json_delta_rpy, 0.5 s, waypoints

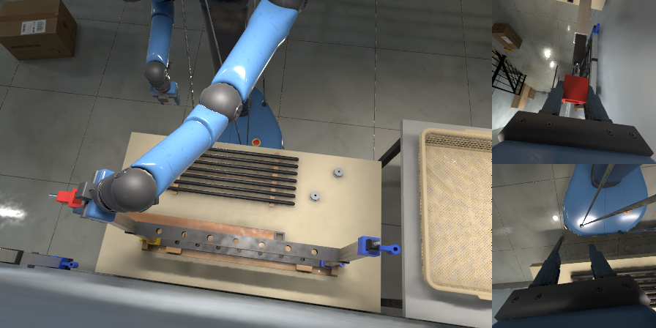R 140 -210 737, -7 0 -100, -8 100 1, 54. L 689 -163 1276, 0 -72 -70, 100 -1 1, 40. Base. Camera 819 217 2010, -33 -6 -94, -13 99 -2

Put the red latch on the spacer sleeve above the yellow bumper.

{"right": {"position": {"x": 0.0, "y": 0.9, "z": 0.4}}, "left": {"position": {"x": 1.7, "y": -4.8, "z": -5.4}, "rotation": {"roll": 0.7, "pitch": 0.8, "yaw": 0.7}, "grip": 0.32}, "base": {"forward": 0.0, "left": 0.1, "turn_left": 0.0}}
